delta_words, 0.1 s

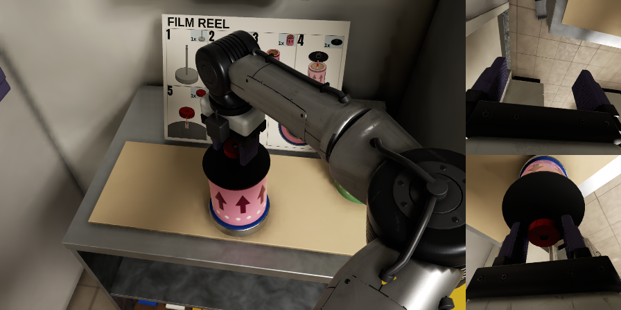R -21 494 452, 0 100 0, 78 0 -63, 50. L -419 350 458, 0 100 0, 99 0 -15, 94. Base. Camera 1607, -4 75 66, 100 5 0

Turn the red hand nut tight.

R right 0 ccw 30 L right 0 B500500500
